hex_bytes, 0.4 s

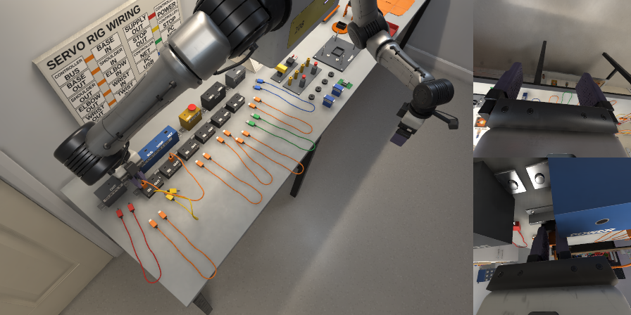R -327 929 464, 38 87 -30, 61 0 79, 15. L 540 817 591, 0 100 0, -61 0 -79, 94. Base. Camera 1760, 0 86 51, 100 0 0

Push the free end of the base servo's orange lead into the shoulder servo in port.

7EF8037E97F57F4800AEE800800800800800800000800800800
